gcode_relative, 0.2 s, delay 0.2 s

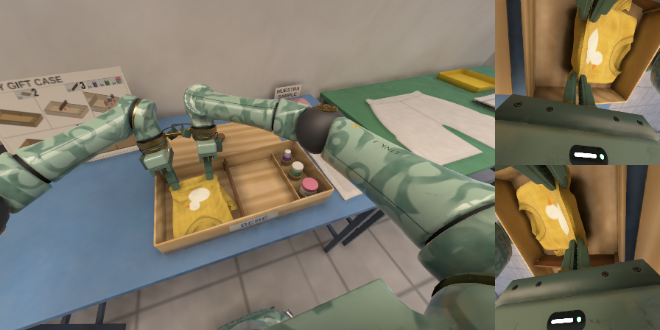R 532 -16 75, -32 10 -94, 95 1 -32, 3. L 525 83 76, -31 -11 -95, -95 0 31, 7. Base. Head -18 48. Camera 174 -24 494, 64 -21 -74, -31 -95 0

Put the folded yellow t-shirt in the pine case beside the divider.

T1 G91 G1 X3.7 Y-5.2 Z1.2 A0.1 B-0.4 C0.0 S0.5
T2 G91 G1 X3.4 Y-5.6 Z1.4 A0.1 B-0.4 C-0.2 S7.2
